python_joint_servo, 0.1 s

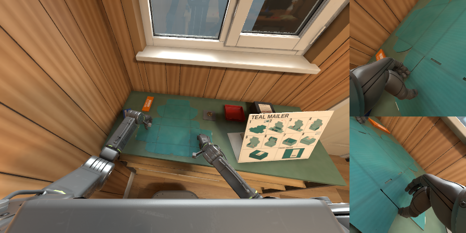R joints -7 23 -30 103 -14 -45 43, 431 -154 18, 18 0 -98, 98 5 18, 42, tips 9 10 105, 18 65 106, 3 65 105, -10 66 102, -23 67 92. L joints 24 15 -25 68 23 -56 -1, 560 178 16, -14 4 -99, -95 28 14, 40, tips 13 -13 105, 17 -67 105, 3 -65 105, -10 -66 102, -23 -67 92. Torso joints 819. Base. Head 0 54. Camera 123 0 720, 59 0 -81, 0 -100 0
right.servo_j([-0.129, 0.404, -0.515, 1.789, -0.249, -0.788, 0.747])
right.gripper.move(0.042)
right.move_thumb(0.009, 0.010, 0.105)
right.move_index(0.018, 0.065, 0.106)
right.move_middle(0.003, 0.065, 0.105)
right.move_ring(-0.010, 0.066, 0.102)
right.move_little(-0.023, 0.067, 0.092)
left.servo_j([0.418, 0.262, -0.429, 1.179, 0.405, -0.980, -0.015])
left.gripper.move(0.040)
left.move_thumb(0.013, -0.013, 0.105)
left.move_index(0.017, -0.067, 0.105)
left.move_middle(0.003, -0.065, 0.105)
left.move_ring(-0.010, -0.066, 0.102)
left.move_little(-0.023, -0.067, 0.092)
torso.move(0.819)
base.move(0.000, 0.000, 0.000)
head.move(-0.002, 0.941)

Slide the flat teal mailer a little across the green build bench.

right.servo_j([-0.160, 0.452, -0.516, 1.800, -0.227, -0.729, 0.744])
right.gripper.move(0.036)
right.move_thumb(0.016, 0.017, 0.105)
right.move_middle(0.003, 0.066, 0.105)
right.move_ring(-0.010, 0.065, 0.102)
left.servo_j([0.332, 0.277, -0.420, 1.303, 0.351, -1.030, 0.071])
left.move_index(0.018, -0.064, 0.105)
torso.move(0.818)
head.move(0.000, 0.941)
